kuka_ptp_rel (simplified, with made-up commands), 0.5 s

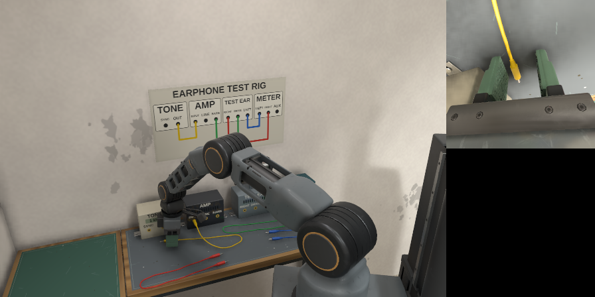R joints 38 68 65 6 44 -60, 536 -346 799, 8 3 -100, -32 95 0, 39. Torso joints 541. Base. Camera 170 579 1526, 18 -91 -38, -98 -18 -3

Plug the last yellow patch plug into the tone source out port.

PTP_REL {A1 -0.09, A2 1.04, A3 -0.89, A4 -0.09, A5 0.01, A6 0.12}
GRIP(0.5)
